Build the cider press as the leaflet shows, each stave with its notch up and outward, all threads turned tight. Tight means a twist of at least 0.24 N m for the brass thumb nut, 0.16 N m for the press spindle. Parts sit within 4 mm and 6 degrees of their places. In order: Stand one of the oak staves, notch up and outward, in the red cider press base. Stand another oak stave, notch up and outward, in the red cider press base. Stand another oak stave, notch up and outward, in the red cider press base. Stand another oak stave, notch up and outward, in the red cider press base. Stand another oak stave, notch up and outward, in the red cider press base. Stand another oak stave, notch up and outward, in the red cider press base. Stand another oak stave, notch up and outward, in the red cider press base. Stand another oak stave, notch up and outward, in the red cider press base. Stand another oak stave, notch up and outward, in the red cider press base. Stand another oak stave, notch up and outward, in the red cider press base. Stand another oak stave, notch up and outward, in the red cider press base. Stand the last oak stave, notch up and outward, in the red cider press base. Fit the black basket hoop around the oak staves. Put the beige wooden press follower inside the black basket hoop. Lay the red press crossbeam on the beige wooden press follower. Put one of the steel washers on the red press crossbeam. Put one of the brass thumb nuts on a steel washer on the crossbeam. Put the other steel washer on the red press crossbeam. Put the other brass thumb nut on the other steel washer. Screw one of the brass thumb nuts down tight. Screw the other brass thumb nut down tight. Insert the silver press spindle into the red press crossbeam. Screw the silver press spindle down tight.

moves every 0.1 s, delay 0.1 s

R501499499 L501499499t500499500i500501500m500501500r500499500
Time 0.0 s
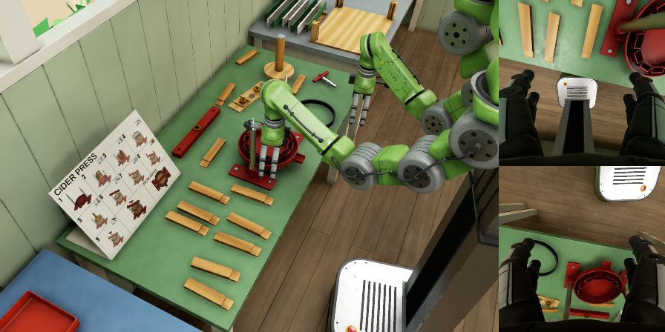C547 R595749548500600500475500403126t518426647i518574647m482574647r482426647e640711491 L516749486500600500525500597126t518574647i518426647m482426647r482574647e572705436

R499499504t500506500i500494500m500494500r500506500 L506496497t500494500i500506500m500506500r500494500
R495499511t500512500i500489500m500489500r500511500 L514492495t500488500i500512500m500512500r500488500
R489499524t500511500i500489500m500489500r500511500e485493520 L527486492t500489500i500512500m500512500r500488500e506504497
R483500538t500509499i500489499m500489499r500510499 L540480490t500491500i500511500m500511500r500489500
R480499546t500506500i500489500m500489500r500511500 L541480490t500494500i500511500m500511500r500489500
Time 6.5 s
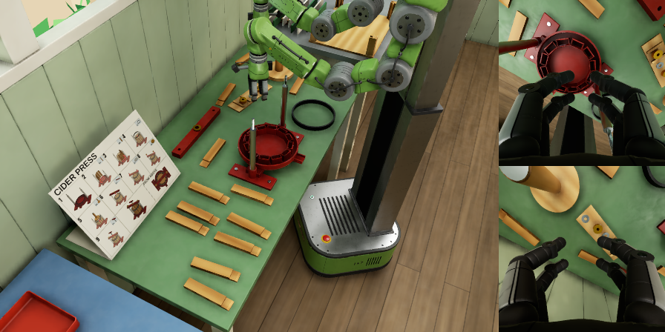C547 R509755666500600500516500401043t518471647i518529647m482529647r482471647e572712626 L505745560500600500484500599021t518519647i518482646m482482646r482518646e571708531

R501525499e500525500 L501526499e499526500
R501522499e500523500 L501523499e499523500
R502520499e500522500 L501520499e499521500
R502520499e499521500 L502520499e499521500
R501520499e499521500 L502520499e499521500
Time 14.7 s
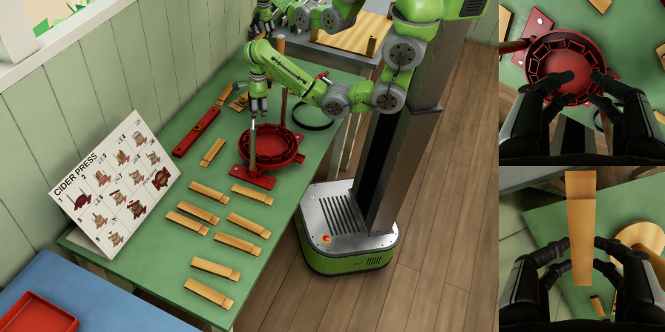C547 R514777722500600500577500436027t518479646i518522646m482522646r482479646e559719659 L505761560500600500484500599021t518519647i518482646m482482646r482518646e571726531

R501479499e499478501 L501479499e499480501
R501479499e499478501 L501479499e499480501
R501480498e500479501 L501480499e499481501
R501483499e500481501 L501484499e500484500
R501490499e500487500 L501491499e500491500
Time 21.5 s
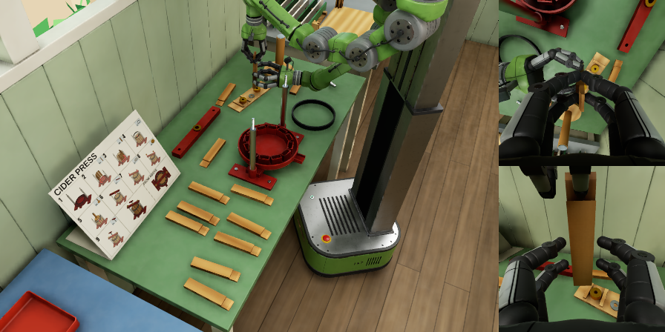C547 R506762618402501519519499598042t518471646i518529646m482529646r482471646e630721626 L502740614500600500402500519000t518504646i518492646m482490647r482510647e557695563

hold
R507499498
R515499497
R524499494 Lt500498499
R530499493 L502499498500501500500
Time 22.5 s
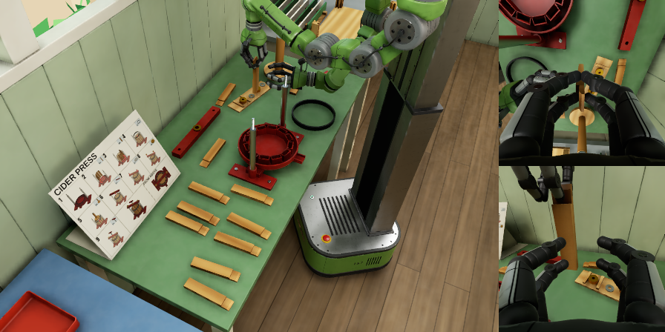C547 R519761616402501518518499598042t518471646i518529646m482529646r482471646e625716647 L502741604500600500411500545000t518505646i518492646m482490647r482510647e559698558

L500507445500543500500
L499507445500544500500
L499508446499544500500
L498508445499544500500
L498508445499544500500
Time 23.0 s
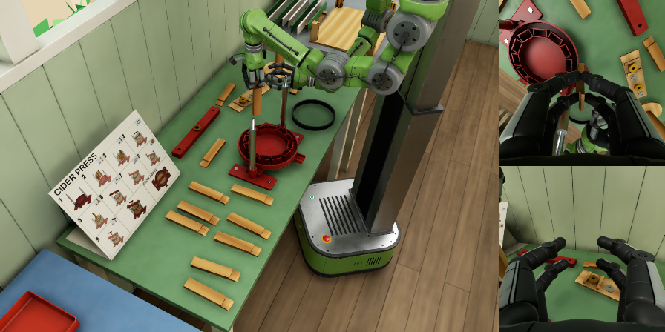C547 R519761615402501518518499598042t518471646i518529646m482529646r482471646e626716647 L501746575500600500469499595000t518505646i518492646m482490647r482510647e565704540

L498508445499544500500
L499507446499544500500i500503499
L499506450499540500500
L500506457499535500500e508494484
Re500500499 L500504467499526500500e507489488
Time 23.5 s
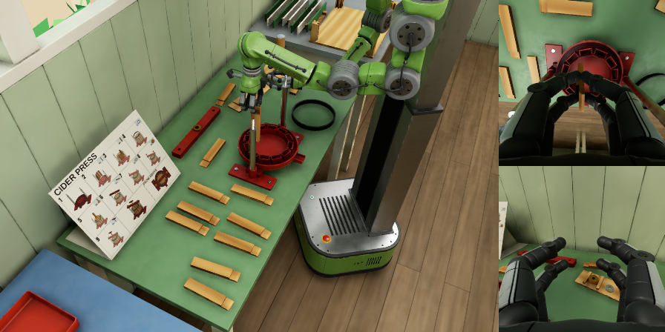C547 R519761615402501518518499598042t518471646i518529646m482529646r482471646e626716647 L500750547500600500545500589000t518505646i518492646m482490647r482510647e572704527

L500503477499519500500
L500503486499512500500
L500500491499507501500
hold
L501499498500501500500
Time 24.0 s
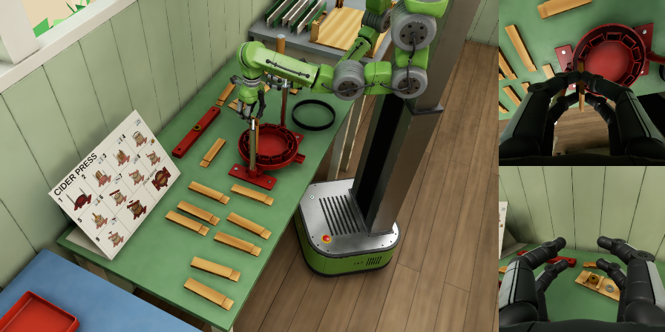C547 R519761615402501518518499598042t518471646i518529646m482529646r482471646e626716647 L499751537499600499567501574000t518505646i518492646m482490647r482510647e574701523

hold
hold
hold
L501501500
L501502501
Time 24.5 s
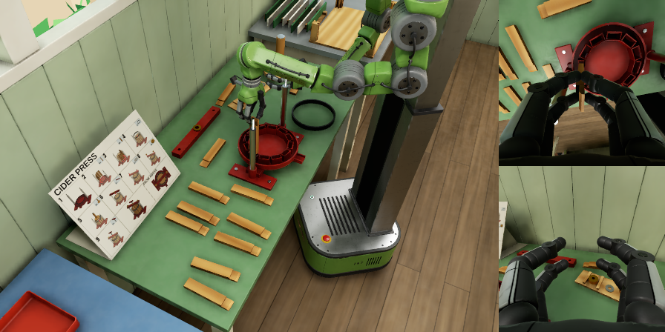C547 R519761615402501518518499598042t518471646i518529646m482529646r482471646e626716647 L499751537499600499567501574000t518505646i518492646m482490647r482510647e574701523

L501504501
L500506500499500499500
L501508500
L501508500
L501507500
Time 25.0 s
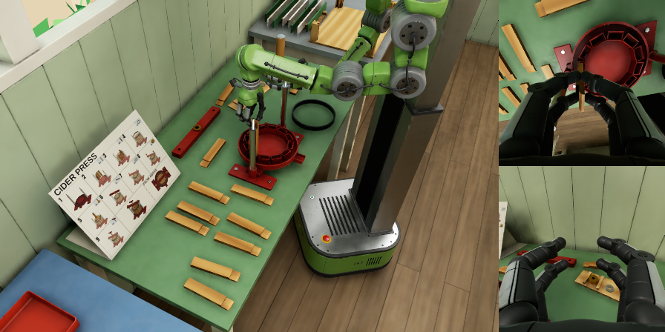C547 R519761615402501518518499598042t518471646i518529646m482529646r482471646e626716647 L499755538500600498567501574000t518505646i518492646m482490647r482510647e574702523

L501505499
L501503500
hold
hold
L501499499
hold
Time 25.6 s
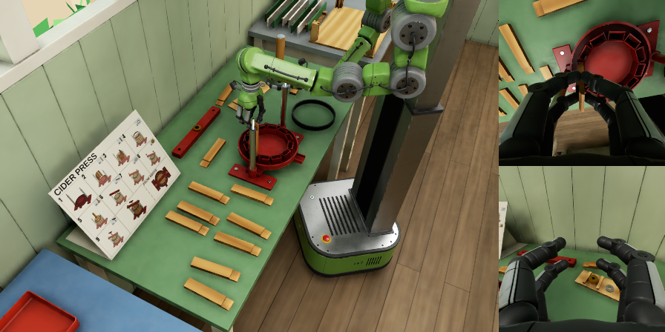C547 R519761615402501518518499598042t518471646i518529646m482529646r482471646e626716647 L499757538500600498567501574000t518505646i518492646m482490647r482510647e574703523

L501502499
L501505500
L501509500
L501510499
L501508499t500502499i500500499m500503498r500497498
L501504500t500509500i500493500m500496499r500503499
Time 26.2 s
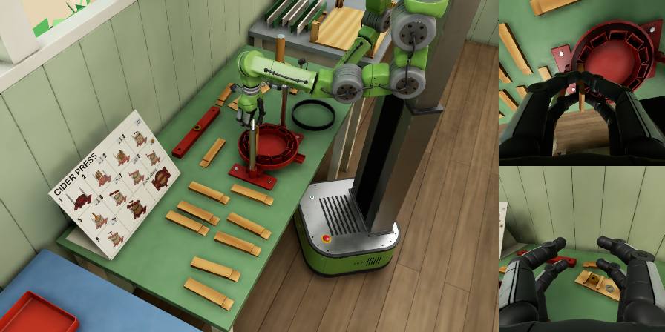C547 R519761615402501518518499598042t518471646i518529646m482529646r482471646e626716647 L499761538500600498567501574000t518505646i518492646m482490647r482510647e574704523

L501500500t500514501i500489501m500492500r500508500
L501496499t500512501m500492500r500508500
L501489499
L501483500t500502500
L501482500i500499500m500499500r500501500
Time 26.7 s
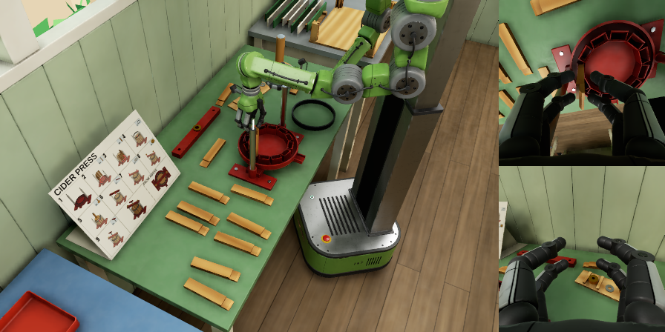C547 R519761615402501518518499598042t518471646i518529646m482529646r482471646e626716647 L499760538500600498567501574021t518519647i518482647m482482646r482518647e574704523

L501486499t500499500
L501492499
Li500501500
hold
hold
hold
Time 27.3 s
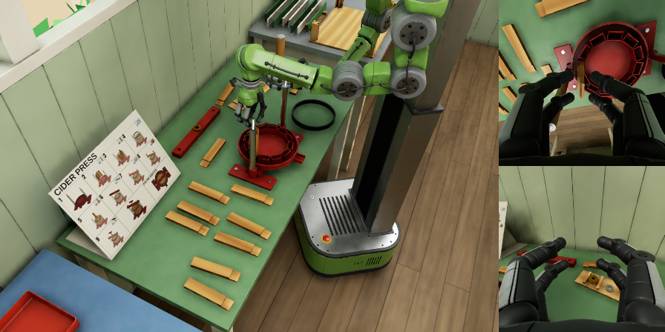C547 R519761615402501518518499598042t518471646i518529646m482529646r482471646e626716647 L499754538500600498567501574020t518518647i518482647m482481646r482519647e574702523

L501499500 B500500499
B501504493
B503512482
B505521469
B507528456
B509535445
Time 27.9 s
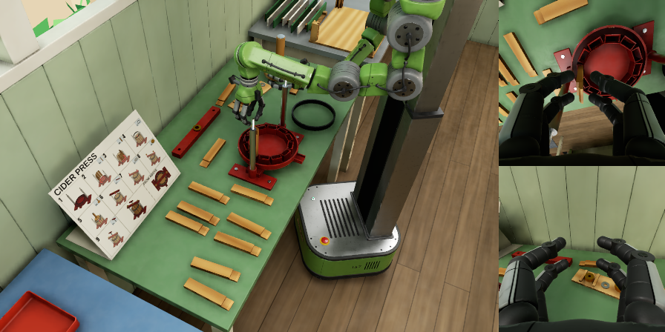C547 R522762617403501525525499597042t518471646i518529646m482529646r482471646e629716642 L497754540500600498572501569020t518518647i518482647m482481646r482519647e571702521

B511541437
B512545431
B513547426
B514548424
B514548424
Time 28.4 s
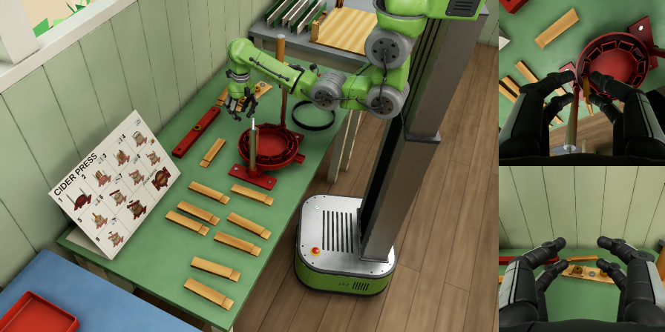C547 R533761615412501548548499588042t518471646i518529646m482529646r482471646e643716615 L490754547500600498587501549020t518518647i518482647m482481646r482519647e557701511

B513545427
B512542432
B510538440
B508532450
B506525461
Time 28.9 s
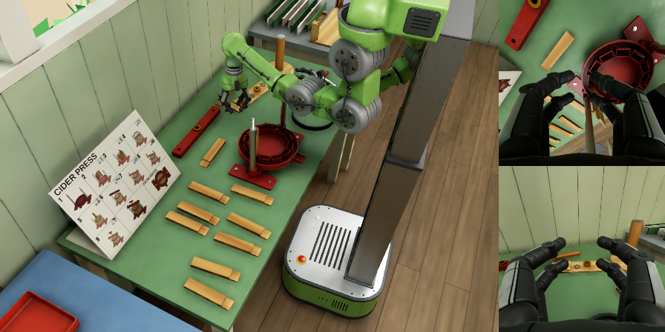C547 R543761611427501569569498573042t518471646i518529646m482529646r482471646e650716583 L484754557500600499597501525020t518518647i518482647m482481646r482519647e540701505

B505517473
B502509486
hold
hold
hold
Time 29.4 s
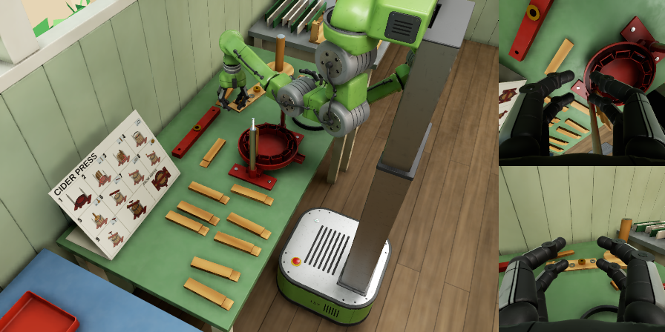C547 R546761610432501574574498568042t518471646i518529646m482529646r482471646e650716571 L483754560499600499598501519020t518518647i518482647m482481646r482519647e534701504

hold
hold
L499500497500499500500t500501500i500499500
L498502494500493500500t500506500i500494500m500494500r500506500
L496504490501485500500t500511500i500489500m500489500r500511500
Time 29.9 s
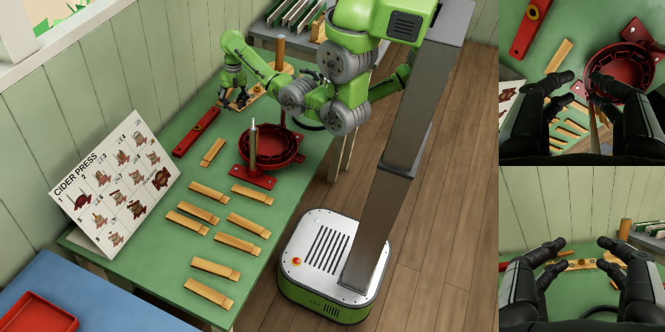C547 R546761610432501574573499568042t518471646i518529646m482529646r482471646e650716572 L483754560499600498598501521021t518519647i518482647m482481646r482519647e534701504

L493508483501474500500
L490510476500463501500
L489512472500457501500
L488513470501455501500
L487514470501453501500
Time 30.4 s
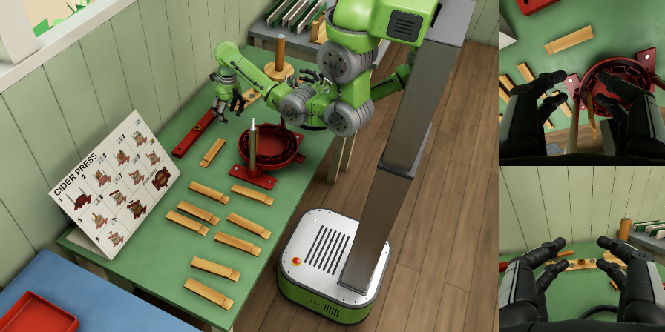C547 R546761610432501573573499568042t518471646i518529646m482529646r482471646e650716572 L479759549499600499568501573042t518529647i518471647m482471646r482529647e535707499

L487514470500453500500
L488514470500453500500
L488513471500453501500
L488514471500453501500
L487514470500454501500
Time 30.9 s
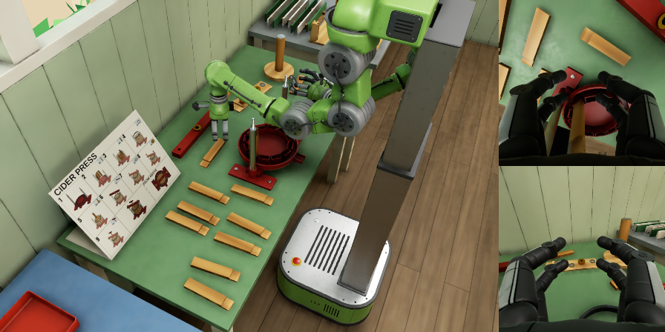C547 R546761610432501573573499568042t518471646i518529646m482529646r482471646e650716572 L471767533499600500487500599042t518529647i518471647m482470646r482529647e536714492

L487513470500454500500
L487513471500453500500
L487513471500453501500
L488514471500453501500
L488513471500453501500
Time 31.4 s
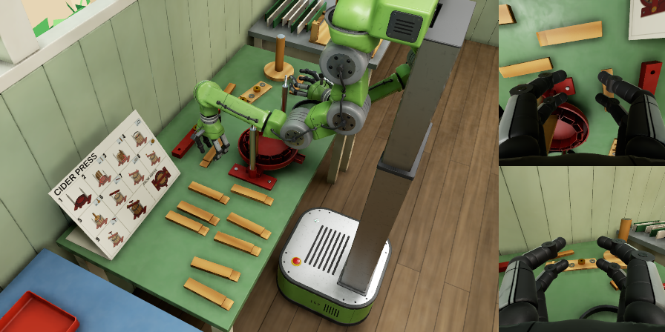C547 R546761610432501573573499568042t518471646i518529646m482529646r482471646e650716572 L464774517499600500416500554042t518529647i518471647m482470646r482529647e535719488

L488514471500453500500
L488514472500454500500
L490516475500454500500
L493520481499453500500
L496525489500453500500
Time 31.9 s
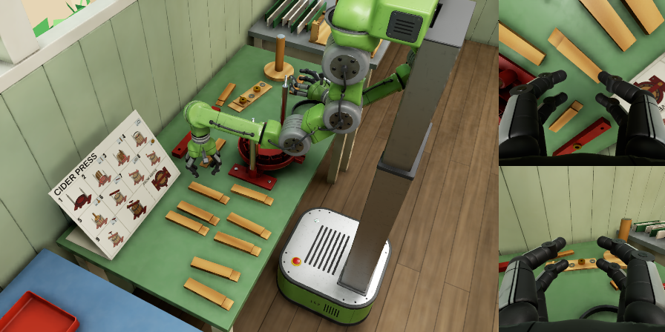C547 R546761610432501573573499568042t518471646i518529646m482529646r482471646e650716572 L458783503500600500405500470042t518529647i518471647m482470646r482530647e533723484

L498528495500455501500
L500528498500458501500
L501521500500467500500
L501513500500479500500
L501506500500490501500
